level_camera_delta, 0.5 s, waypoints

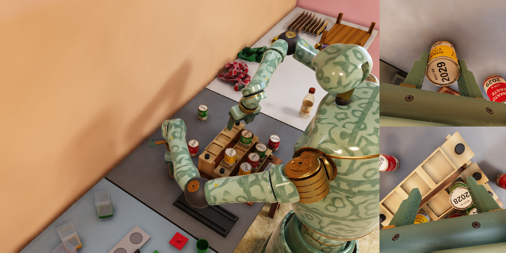R 211 961 1009, -12 96 26, 89 0 45, 72. L -42 1094 896, 0 100 0, 23 0 97, 43. Base. Camera 1142, 1 70 72, 100 -2 0

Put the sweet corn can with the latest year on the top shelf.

R439525607500474501500 L500500500500500500491 B501499500
